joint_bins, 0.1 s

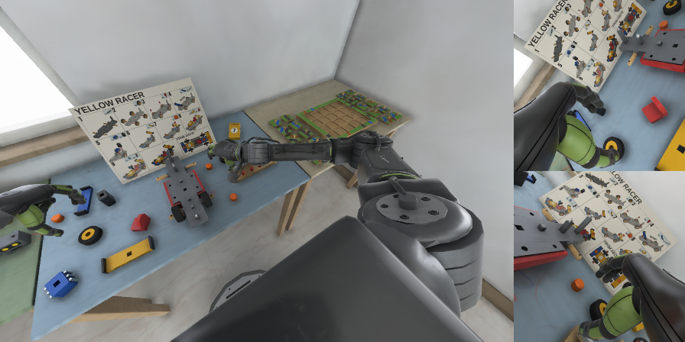R joints 52 54 -72 112 18 -40 49, 535 -157 79, 38 8 -92, 81 45 37, 71, tips 15 4 125, 23 90 126, 7 90 126, -10 40 66, -21 39 60. L joints 121 65 -129 113 85 -40 21, 485 263 181, 1 0 -100, -88 48 -1, 66, tips 15 -6 125, 24 -87 125, 7 -87 125, -10 -41 66, -21 -39 59. Torso joints 361. Base. Camera 86 -40 584, 53 -33 -78, -53 -85 0

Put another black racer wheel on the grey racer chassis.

143 115 120 113 136 108 105 198 128 128 128 128 128 128 128 128 128 128 128 128 128 128 128 128 128 128 128 128 128 128 174 128 128 128 128 128 128 128 128 128 128 128 128 128 128 128 128 128 128 128
